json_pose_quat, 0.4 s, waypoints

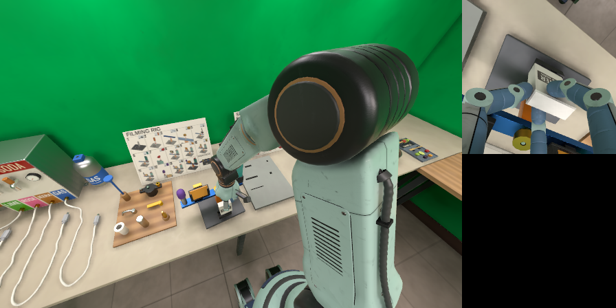R 349 95 909, -1 -1 -100, -8 100 -1, 20, tips 0 -17 145, 16 9 146, -16 9 146. Base. Head -19 46. Camera 49 185 1520, 66 -23 -72, -32 -95 0
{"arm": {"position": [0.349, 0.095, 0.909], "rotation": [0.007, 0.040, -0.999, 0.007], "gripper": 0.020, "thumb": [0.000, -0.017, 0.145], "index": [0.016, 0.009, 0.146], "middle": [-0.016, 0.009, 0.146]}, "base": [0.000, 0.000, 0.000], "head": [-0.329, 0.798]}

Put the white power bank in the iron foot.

{"arm": {"position": [0.349, 0.102, 0.904], "rotation": [0.005, 0.051, -0.999, 0.002], "gripper": 0.006, "thumb": [0.000, -0.005, 0.139], "index": [-0.003, 0.000, 0.135], "middle": [0.004, -0.001, 0.135]}, "head": [-0.321, 0.798]}
